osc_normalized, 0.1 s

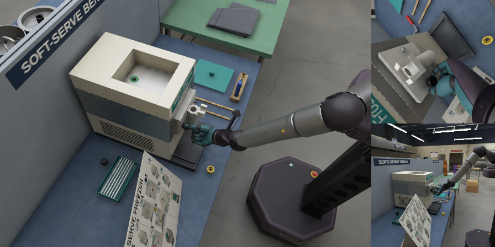R 656 282 254, 100 8 -1, 2 -33 -94, 14, tips 11 26 124, 19 65 125, 6 45 71, -10 42 62, -21 41 56. Base. Camera 443 847 1188, 20 -51 -83, -90 -43 4

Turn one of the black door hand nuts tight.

[0.000, 0.000, 0.000, 0.000, 0.000, 0.000, 1.00, 0.000, 0.000, 0.000, 0.000, 0.000, 0.000, 0.000, 0.000, 0.000, 0.000, 0.000, 0.000, 0.000, 0.000, 0.000, 0.000, 0.000, 0.000]
